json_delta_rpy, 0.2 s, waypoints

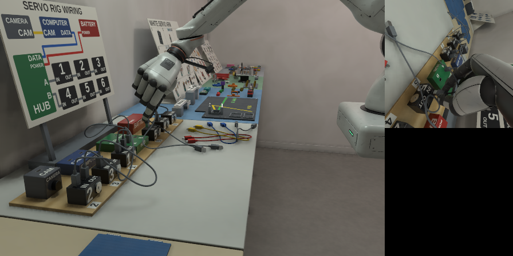R 769 1 95, 51 0 -86, -1 100 0, 0, tips 32 60 175, 31 88 179, 8 53 98, -14 52 85, -30 52 79. Base. Camera 393 976 344, 22 -94 -28, -97 -23 1

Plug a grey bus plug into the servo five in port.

{"arm": {"position": {"x": 0.0, "y": -0.1, "z": 0.1}, "thumb": {"thumb_x": 0.7, "thumb_y": 12.5, "thumb_z": -4.6}, "index": {"index_x": -1.1, "index_y": -13.7, "index_z": -4.3}, "ring": {"ring_x": -0.1, "ring_y": -0.8, "ring_z": 0.7}, "little": {"little_x": 0.8, "little_y": 0.1, "little_z": 0.0}}, "base": {"forward": 0.1, "left": 0.0, "turn_left": 0.0}}
